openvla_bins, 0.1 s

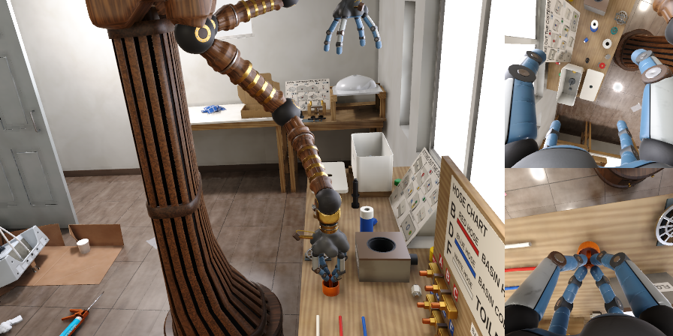R 267 364 1362, 10 92 38, 87 -27 41, 16, tips 0 -18 179, 18 0 179, 0 18 179, -17 0 179. L 396 -488 1591, 12 92 36, -60 36 -71, 195, tips 0 110 179, 110 0 179, 0 -110 179, -110 0 179. Base. Camera 952, -10 -92 -38

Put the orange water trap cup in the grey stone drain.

128 128 128 128 128 128 8 128 129 128 126 128 127 128 126 127 130 128 127 128 128 128 128 128 128 255 128 128 128 128 128 128 128 128 128 128 128 128 128 128 128
